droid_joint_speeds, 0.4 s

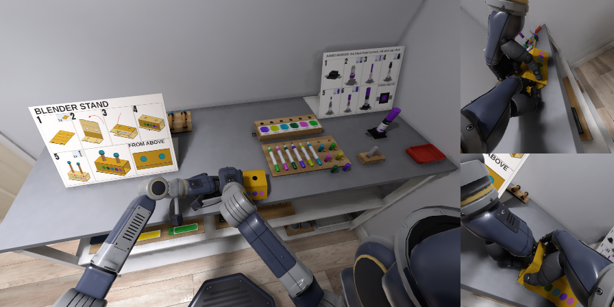R joints 13 -4 -45 109 -33 -63 39, 446 -59 44, 26 -1 -97, 97 -5 26, 53, tips 17 6 125, 15 105 124, 6 44 74, -10 40 66, -21 39 60. L joints 45 23 -74 86 64 -57 -62, 438 -8 -7, 13 -24 -96, -21 94 -26, 0, tips 27 -76 98, 22 -112 122, 5 -40 64, -14 -113 120, -21 -38 54. Torso joints 632. Base. Head -11 51. Camera 105 -13 648, 62 -12 -78, -18 -98 0

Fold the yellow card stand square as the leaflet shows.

[0.00, 0.15, -0.01, 0.03, 0.23, -0.25, -0.08, 0.60, 0.000, 0.000, 0.000, 0.000, 0.000, 0.000, 0.000, 0.000, 0.000, 0.000, 0.000, 0.000, 0.000, 0.000, 0.000, 0.11, -0.10, 0.01, -0.06, 0.17, 0.04, -0.26, 1.00, 0.000, 0.000, 0.000, 0.000, 0.000, 0.000, 0.000, 0.000, 0.000, 0.000, 0.000, 0.000, 0.000, 0.000, 0.000, 0.000, 0.000, 0.000, 0.000, 0.00, 0.00]
